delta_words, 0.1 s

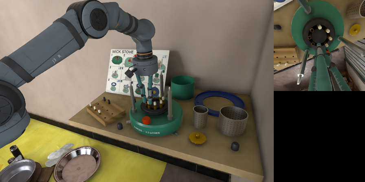R 12 389 645, 0 100 1, 99 0 -12, 19. Base. Camera 523, -5 46 88, 99 11 0

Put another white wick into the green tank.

R left 6 up 18 near 7 tipnear 1 open 5 B500500500
